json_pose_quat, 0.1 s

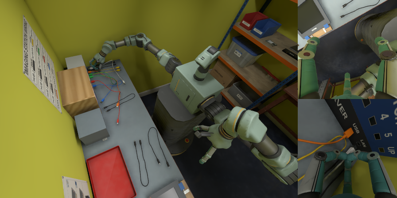R 541 -672 833, 68 -5 -74, 30 -90 33, 0, tips 0 -9 133, 5 3 131, -8 6 134. L 270 333 1126, 0 0 -100, 0 -100 0, 142, tips 0 82 147, 71 -41 147, -71 -41 147. Base. Camera 630 328 1714, -34 -45 -82, -86 49 9
{"right": {"position": [0.541, -0.672, 0.833], "rotation": [0.104, 0.909, 0.203, 0.348], "gripper": 0.000, "thumb": [0.000, -0.009, 0.133], "index": [0.005, 0.003, 0.131], "middle": [-0.008, 0.006, 0.134]}, "left": {"position": [0.270, 0.333, 1.126], "rotation": [0.002, -1.000, 0.000, 0.000], "gripper": 0.142, "thumb": [0.000, 0.082, 0.147], "index": [0.071, -0.041, 0.147], "middle": [-0.071, -0.041, 0.147]}, "base": [0.000, 0.000, 0.000]}

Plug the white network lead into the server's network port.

{"right": {"position": [0.543, -0.672, 0.833], "rotation": [0.102, 0.908, 0.202, 0.353], "thumb": [0.000, -0.001, 0.127], "index": [-0.002, -0.001, 0.126], "middle": [0.002, -0.002, 0.125]}, "left": {"position": [0.270, 0.334, 1.126]}}
